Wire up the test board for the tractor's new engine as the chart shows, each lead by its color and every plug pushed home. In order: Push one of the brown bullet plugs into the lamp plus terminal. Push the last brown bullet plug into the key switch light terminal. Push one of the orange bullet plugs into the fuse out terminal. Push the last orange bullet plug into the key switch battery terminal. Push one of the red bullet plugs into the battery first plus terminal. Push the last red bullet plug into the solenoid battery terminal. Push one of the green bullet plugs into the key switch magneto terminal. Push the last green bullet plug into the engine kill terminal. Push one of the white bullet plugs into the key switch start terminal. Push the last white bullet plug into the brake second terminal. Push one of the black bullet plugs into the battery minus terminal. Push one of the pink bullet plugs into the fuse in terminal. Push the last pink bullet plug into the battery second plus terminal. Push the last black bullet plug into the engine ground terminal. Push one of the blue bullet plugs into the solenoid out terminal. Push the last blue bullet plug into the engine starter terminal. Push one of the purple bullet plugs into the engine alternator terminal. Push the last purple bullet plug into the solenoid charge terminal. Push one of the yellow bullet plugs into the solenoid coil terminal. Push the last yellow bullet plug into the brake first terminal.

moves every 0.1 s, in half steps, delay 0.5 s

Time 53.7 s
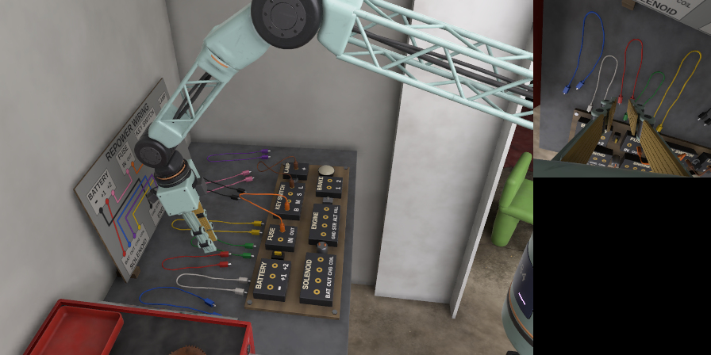C538 R446736478523597501499499600028e507570452

R502500502
hold
R502500502
hold
hold
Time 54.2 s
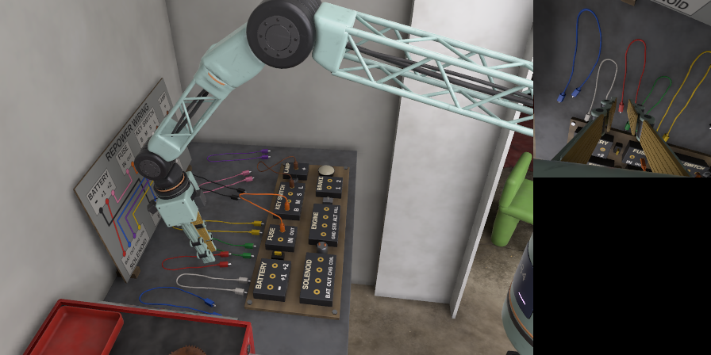C538 R445743477523597500500500600028e505576453

hold
R514508500
R526520499
R530534498500498500500
R524544499
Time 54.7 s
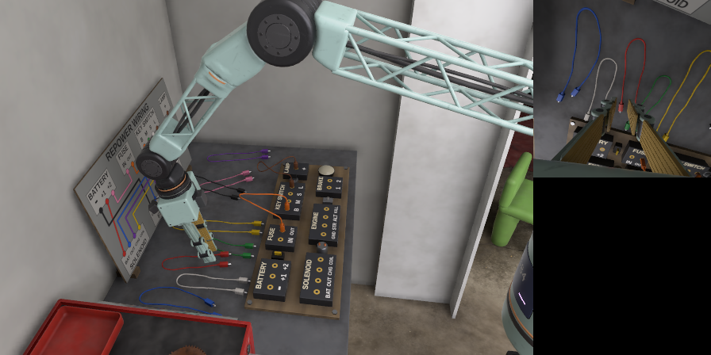C538 R446743478522597500500500600028e505576453

R514540500500498500500
R506530499
R502516500
hold
hold
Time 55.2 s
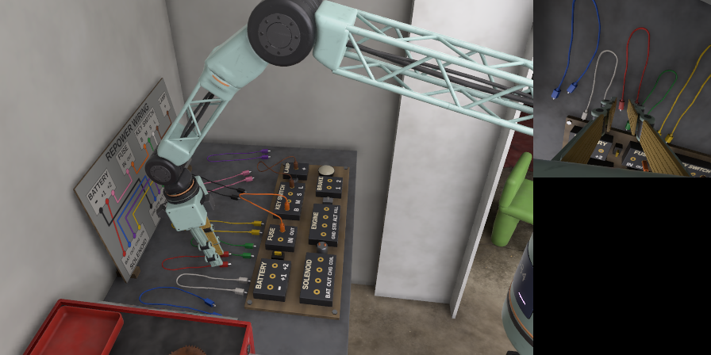C538 R451748478522597501499500600028e505576454

R500504500500500500471
hold
hold
hold
hold
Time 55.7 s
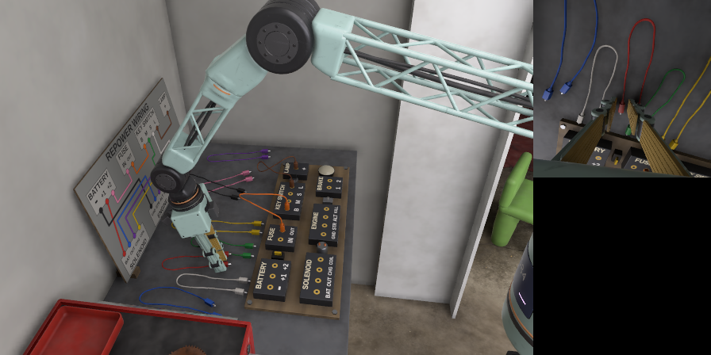C538 R452753478522597501498500600028e505580455

hold
hold
hold
R502470500500502500500
R504440498500510502500
